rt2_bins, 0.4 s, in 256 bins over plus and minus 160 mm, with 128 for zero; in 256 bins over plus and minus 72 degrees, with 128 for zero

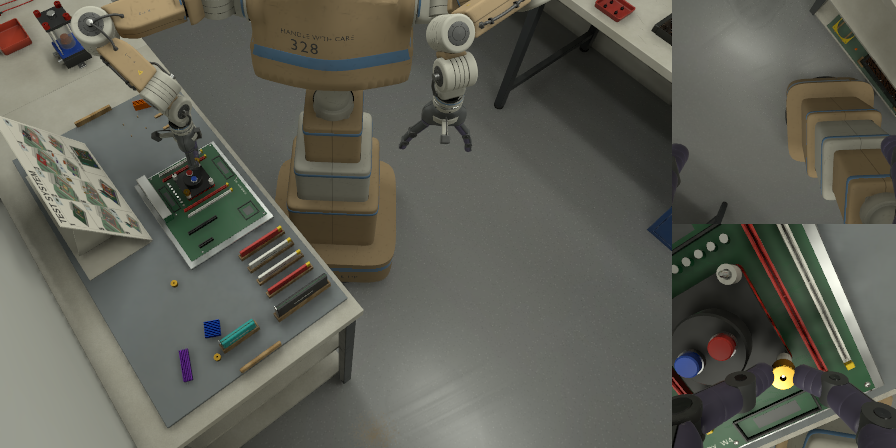R 244 -382 82, -1 0 -100, -99 -16 1, 10, tips 0 -14 145, 0 13 145. L 369 254 360, 0 0 -100, 0 -100 0, 126, tips 0 75 146, 0 -74 147. Base. Camera 1125 69 1388, -47 -3 -88, -5 100 0

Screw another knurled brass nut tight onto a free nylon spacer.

0 128 128 128 128 127 83 255 128 119 133 128 141 137 128 128 128 128 128 128 0 128 128 128 128 128 128 128 128 128
